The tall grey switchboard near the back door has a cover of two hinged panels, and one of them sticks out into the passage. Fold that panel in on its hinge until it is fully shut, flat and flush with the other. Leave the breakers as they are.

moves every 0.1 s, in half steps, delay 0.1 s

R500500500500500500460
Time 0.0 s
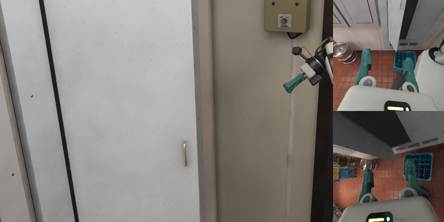C522 R589623594421562496529542586072e607584521 L618622436421543544557526578072e717647390

R482494486501500497460
R455486467503502492460
R428480444505504488460
R417478429509506487460
R412478421511508486468
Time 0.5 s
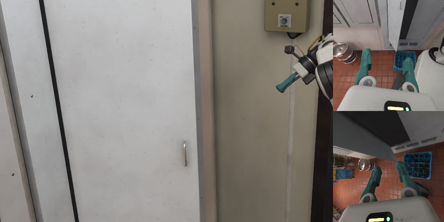C522 R576619584426568502535536587031e596591509 L618622437421543544557526578072e717647390

R412478416514508487500
R413482413516508488500
R416484414519510489500 L503498501
R416488414520512490500
R415492412521512492500
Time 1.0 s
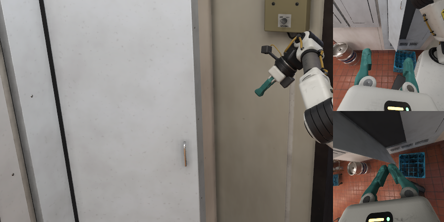C522 R555615563435574519546518587000e587611485 L618622436421543544557526578072e717647390

R415496412522512494500
R413500413523512493500
R412504416524512495500
R411510419522512496500
R409516424521512498500e519560466
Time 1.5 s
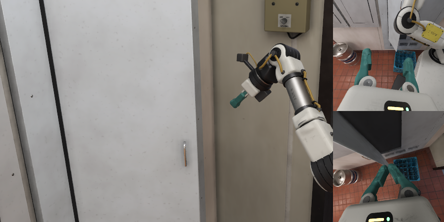C522 R534616542442571540555499583000e588632471 L618622436421543544557526578072e717647390

R406522430522510500500e527540469
R403526438522508500500e517532480
R403530447521508503500
R403534465520508504500
R401538484518508505500
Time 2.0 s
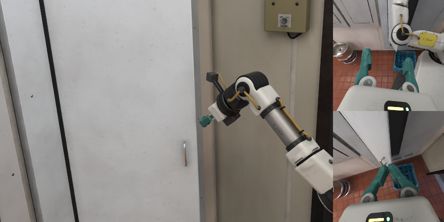C522 R510623529445562556562485577000e590642468 L618622436421543544557526578072e717647390

R404538505515508504500
R412538516515506504500
R437526517511504504500
R469512513
R495500507
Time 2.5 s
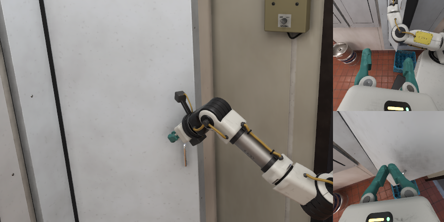C522 R494630530447556564565479573000e582647475 L617622436421543544557526578072e717647390

hold
hold
hold
hold
R501498506
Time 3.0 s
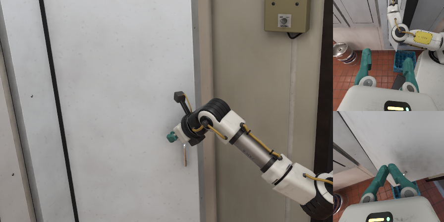C522 R494630530446555564565479573000e582647475 L618622436421543544557526578072e717647390

R501496506
R503496505
hold
hold
hold
R494502519504504500500
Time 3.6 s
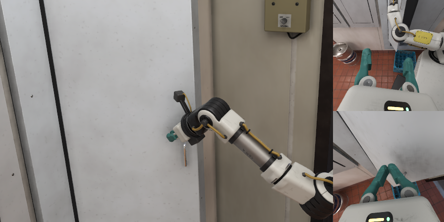C522 R494630531446555564565479573000e582647475 L618622436421543544557526578072e717647390

R484504537507508501500
R482506549509510500500
R485506552507508501500
R490508556504506503500
R490510567499506503500
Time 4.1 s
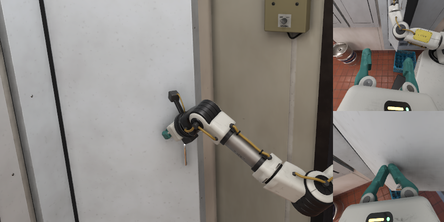C522 R491631541450551570570476567000e577648480 L618622436421543544557526578072e717647390

R490510576495504504500
R488510584494502505500e474496537
R485510588493498508500
R480510592491496509500
R476510592492494511500
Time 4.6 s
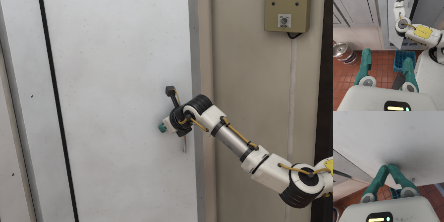C522 R487634560449553568571482568000e571646489 L618622436421543544557526578072e717647390

R471510590493492512500
R466510586496488515500
R461510584497486517500
R457510581500484518500
R455510577501484520500e482502564
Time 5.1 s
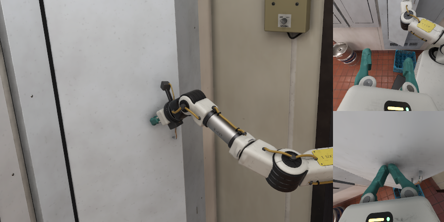C522 R478637580437549561567493574000e566642502 L618622436421543544557526578072e717647390

R456512573503482521500
R453512568504482522500
R455512562503482525500
R458514556503482525500
R463514552503482525500
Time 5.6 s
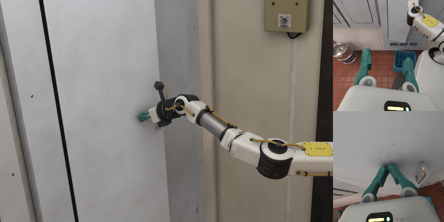C522 R466641598421533551555503584000e563643518 L617622436421543544557526578072e717647390

R464512544503484525500
R466512539504488527500
R468512534504490527500
R469512528506494526500
R475510526505496524500
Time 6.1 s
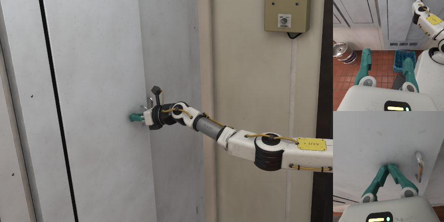C522 R458644606412516545547509588000e564646534 L617622436421543544557526578072e717647390

R479510521504500522500
R486510518501502520500
R494506510500502513500
hold
hold
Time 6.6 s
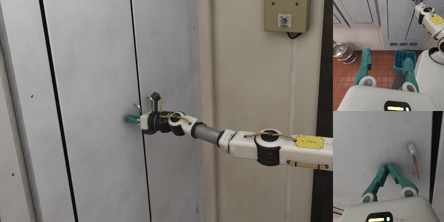C522 R455646610411504546546514587000e566648544 L618622436421543544557526578072e717647390

hold
R522498489499500498500
R544494476499500498540
R567488459497500495540
R581484452496500491540
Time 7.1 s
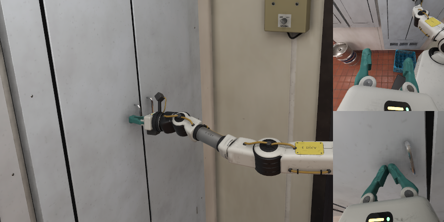C522 R461646607411506546546514587000e563653529 L617622437421543544557526578072e717647390

R591486449492500484540e499502394
R591490453489500478540e505494411
R577494462489500477540
R557496472489500481529
R532498484492500488500
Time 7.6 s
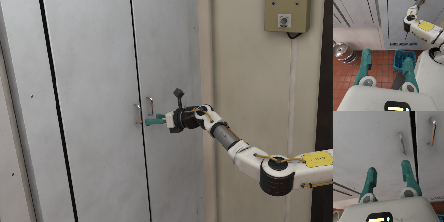C522 R479644596413522545548514587071e564652509 L618622436421543544557526578072e717647390

hold
hold
hold
hold
R504498500
R507498496
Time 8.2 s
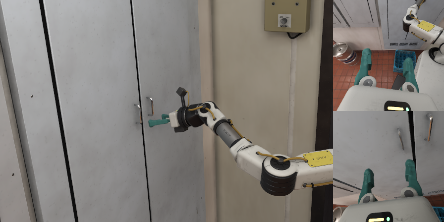C522 R481644596414525544549514586071e564651507 L617622436421543544557526578072e717647390

hold
hold
hold
hold
hold
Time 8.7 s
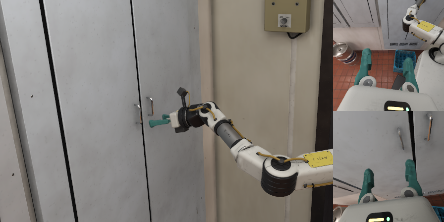C522 R481644595414525544549514586071e565651507 L617622436421543544557526578072e717647390

hold
hold
hold
hold
hold
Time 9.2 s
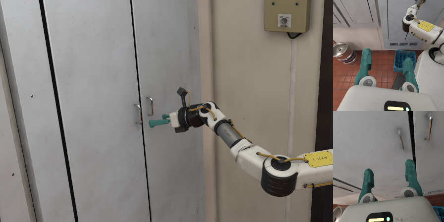C522 R481644595414525544549514586071e565651507 L617622436421543544557526578072e717647390

done
